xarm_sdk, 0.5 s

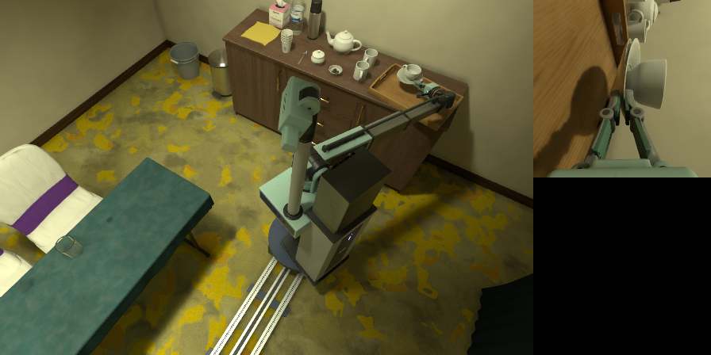R 158 -937 899, 93 -23 -28, 27 -7 96, 5. Base. Camera -486 645 2180, 43 -32 -84, -60 -80 0
arm.set_servo_cartesian([157.6, -937.4, 898.9, 106.3, 0.2, 76.0])
arm.set_gripper_position(43)
base.move(0.0, 0.0, 0.0)

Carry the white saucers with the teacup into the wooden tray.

arm.set_servo_cartesian([159.0, -937.3, 848.7, 108.1, 0.2, 76.0])
arm.set_gripper_position(0)
